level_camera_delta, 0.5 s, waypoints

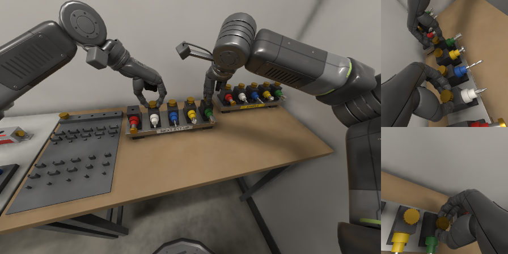R 81 256 393, -1 100 -1, 8 1 100, 19, tips 14 29 124, 24 64 125, 6 63 125, -10 42 57, -22 42 52. L -108 255 345, 0 100 0, -92 0 -40, 19, tips 15 -29 124, 24 -64 126, 6 -64 125, -10 -42 57, -22 -41 51. Base. Head -15 31. Camera 362, 5 72 69, 100 -7 0

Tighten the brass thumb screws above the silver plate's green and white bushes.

R500500501501472499506t501497500i500503500m500503500r500499500l501499501 L499501500501472500505t500502500i500496500m500497500r501500500l501501501 B500500500
